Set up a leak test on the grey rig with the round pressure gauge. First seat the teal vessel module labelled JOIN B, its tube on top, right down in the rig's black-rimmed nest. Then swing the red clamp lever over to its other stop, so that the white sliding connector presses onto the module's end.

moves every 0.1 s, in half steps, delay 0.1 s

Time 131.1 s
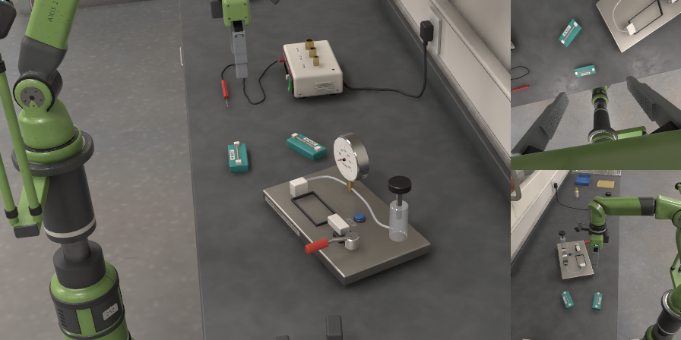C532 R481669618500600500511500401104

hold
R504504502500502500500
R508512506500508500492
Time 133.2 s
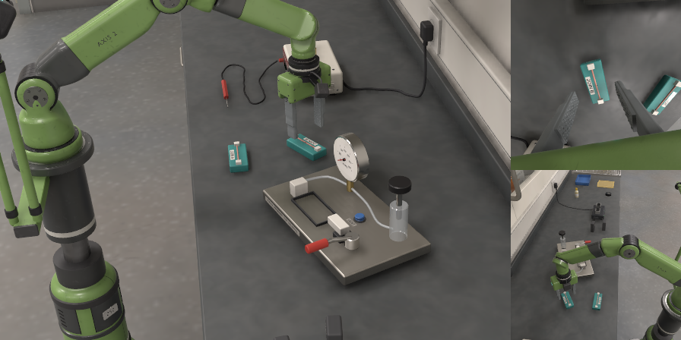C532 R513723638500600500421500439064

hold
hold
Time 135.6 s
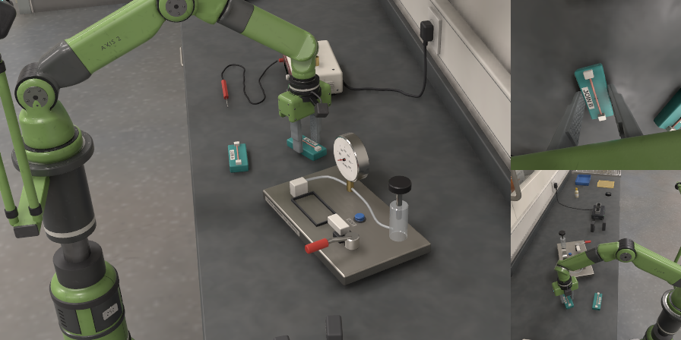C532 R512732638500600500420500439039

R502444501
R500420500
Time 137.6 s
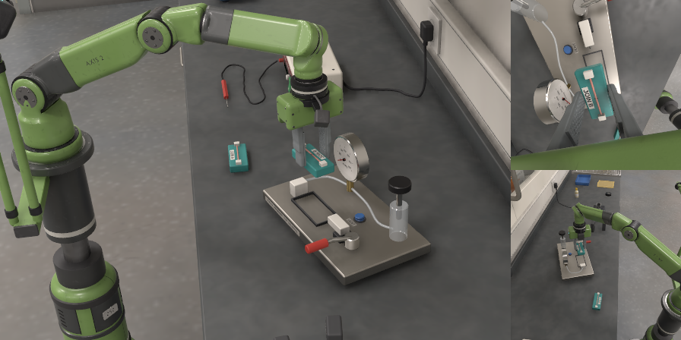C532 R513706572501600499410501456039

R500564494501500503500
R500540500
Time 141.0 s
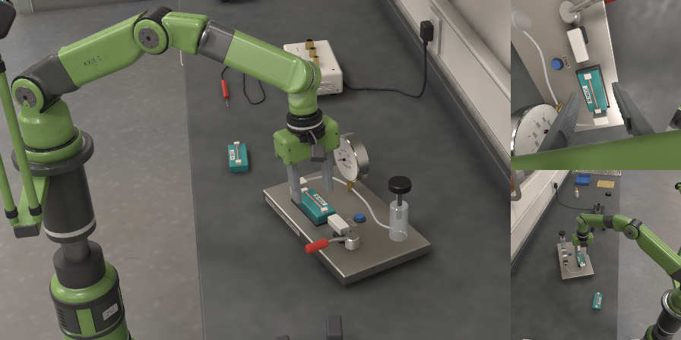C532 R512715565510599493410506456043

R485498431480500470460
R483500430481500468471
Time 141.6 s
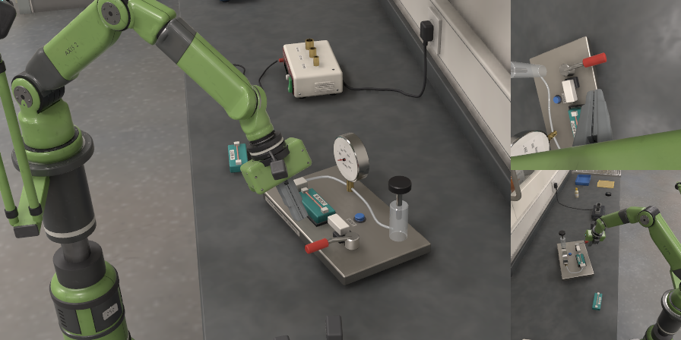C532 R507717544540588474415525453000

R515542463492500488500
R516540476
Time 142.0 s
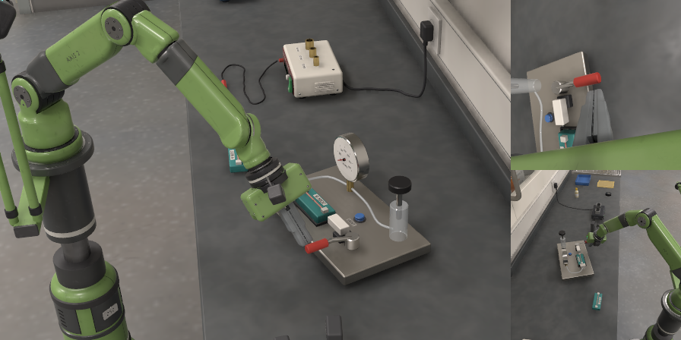C532 R510724538544585471416527452000

hold
hold
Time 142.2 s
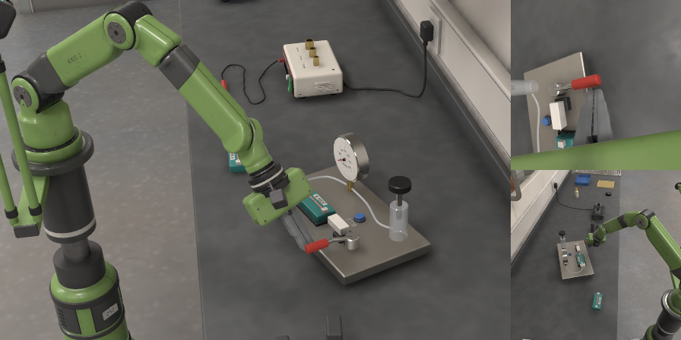C532 R510725538544585471416527452000

hold
R506500492
R511500479
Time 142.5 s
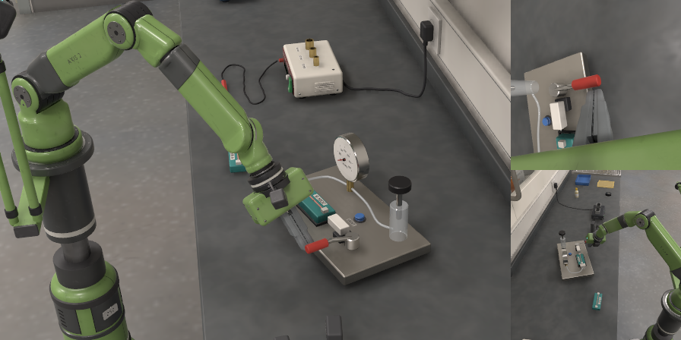C532 R511725537544585471416527452000

R519500464
R526500459
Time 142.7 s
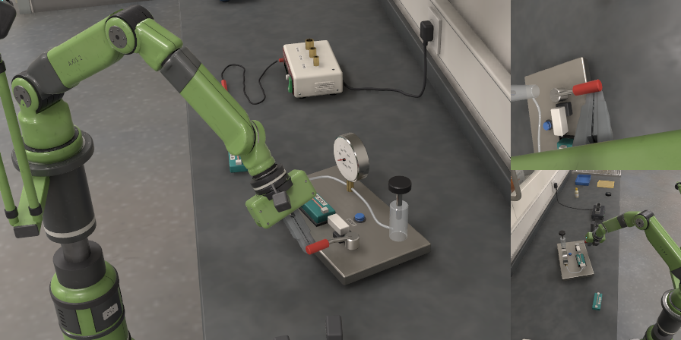C532 R512725533544585471416527452000

R536500459
R544500462
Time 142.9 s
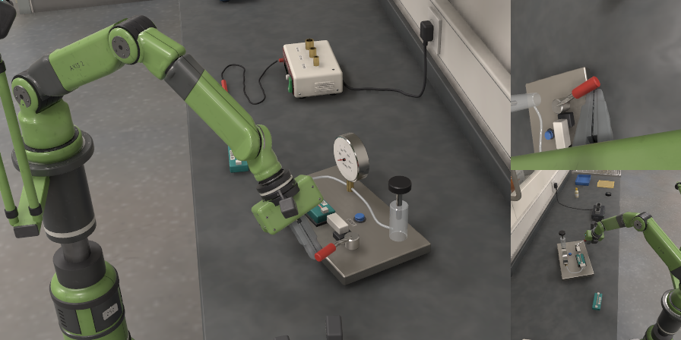C532 R516725529544585471416527452000

R548500472
R549498481
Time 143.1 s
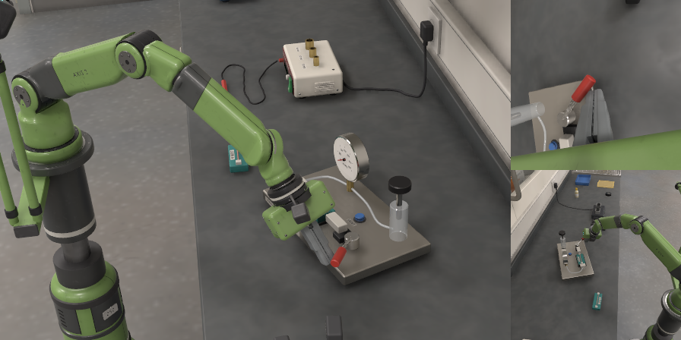C532 R521725526544585471416527452000

R545498490
R538498496
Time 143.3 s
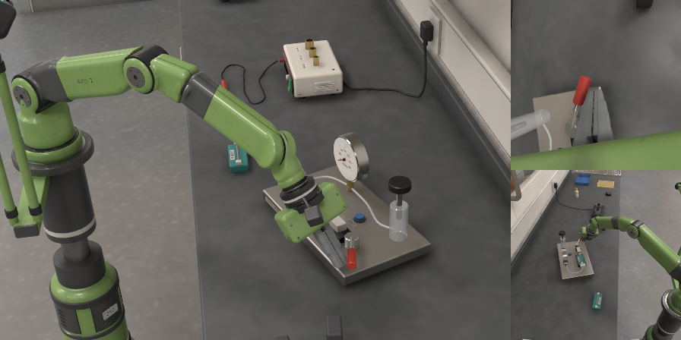C532 R526725524544585471416527452000

R530498500
R521498502
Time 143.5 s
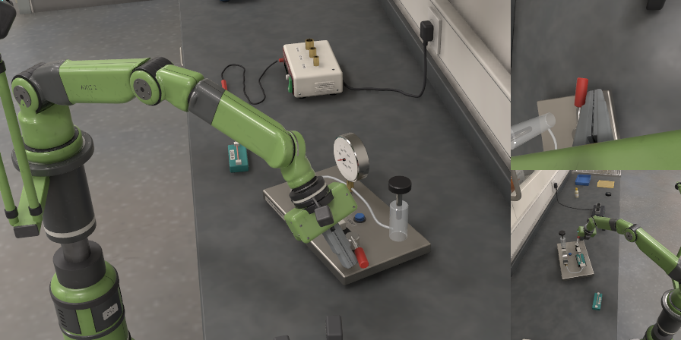C532 R529725524544585471416527452000

R510498502
hold
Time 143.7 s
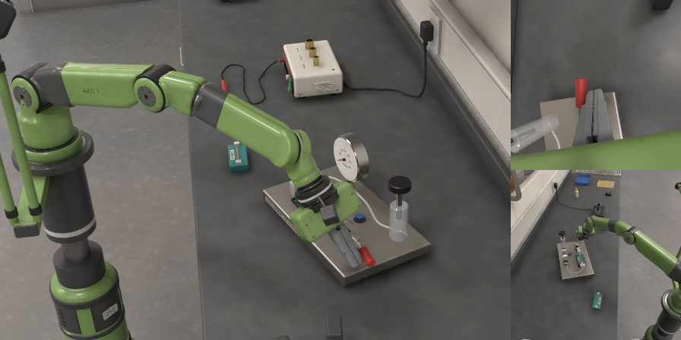C532 R530725524544585471416527452000

R502500501
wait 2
R494496500
R485488500
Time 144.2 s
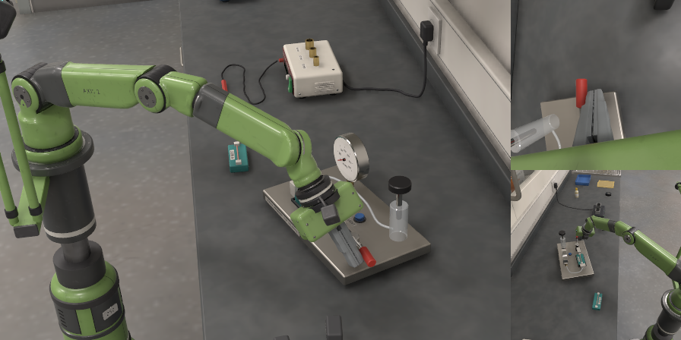C532 R530725525544585471416527452000

R472474504
R461460510500500500532
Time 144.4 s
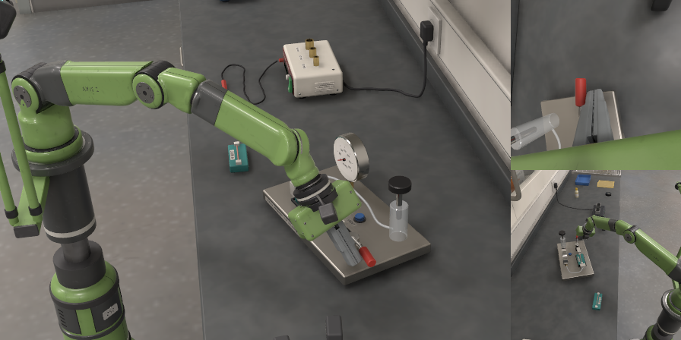C532 R528723525544585471416527452000

R455444516
R453434520500500500540
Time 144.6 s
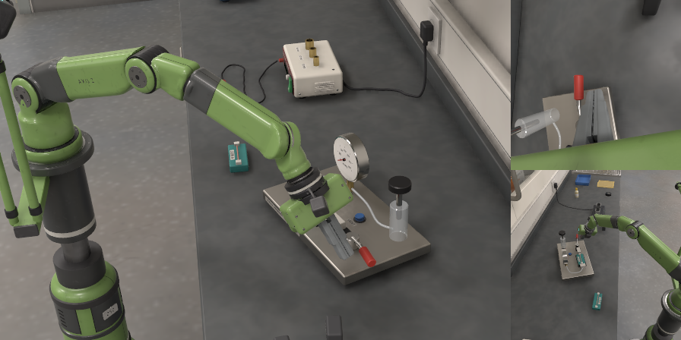C532 R524718526545585471417527452000

R458438519500500500540
R463446515499500502540
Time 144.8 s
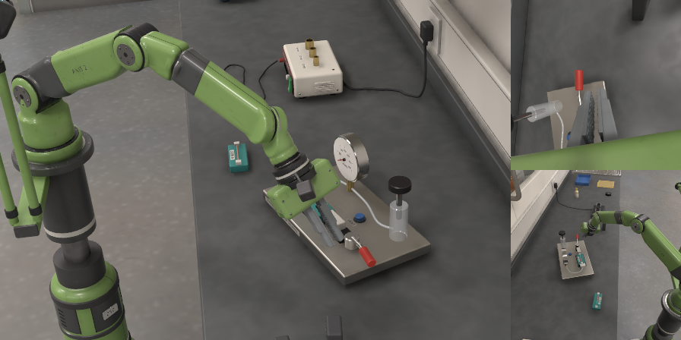C532 R519711528545584470417528452021

R475464509501500503536
R484478507
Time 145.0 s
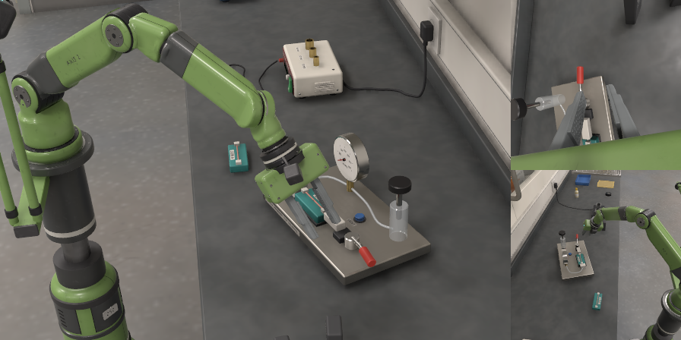C532 R515706530545584470417527452050

R492492503
hold
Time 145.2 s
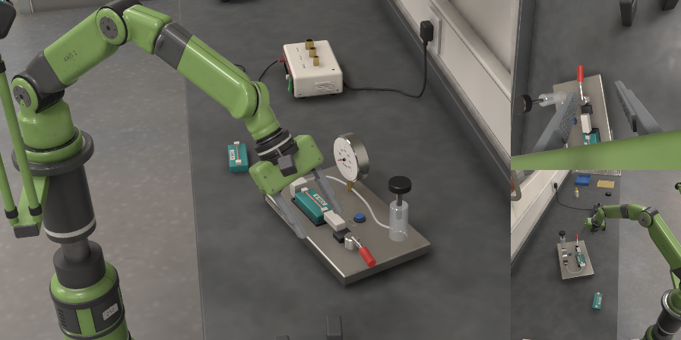C532 R514704530544585471416527452064

R500500500
hold
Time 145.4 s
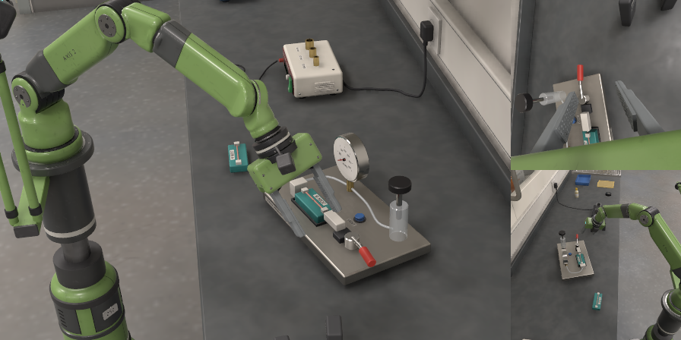C532 R514704530544585471416527452064

hold
hold
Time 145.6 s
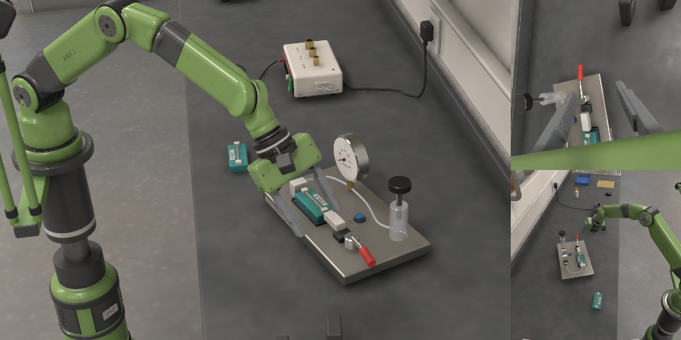C532 R514704530544585471416527452064

hold
hold
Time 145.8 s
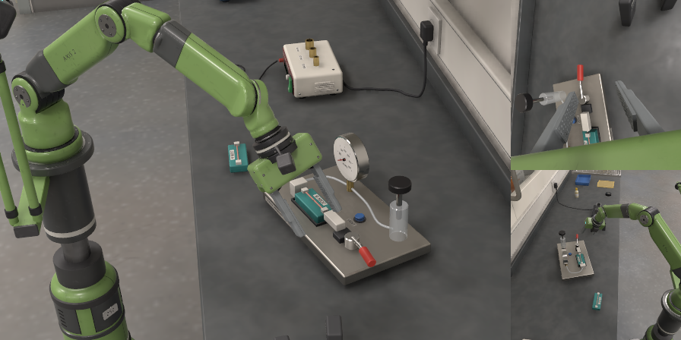C532 R514704530544585471416527452064

hold
hold
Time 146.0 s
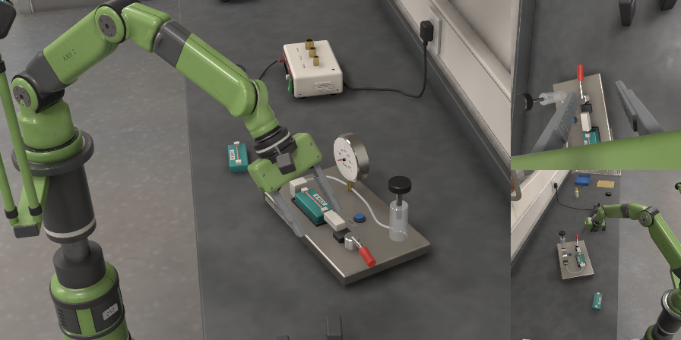C532 R514704530544585471416527452064

done
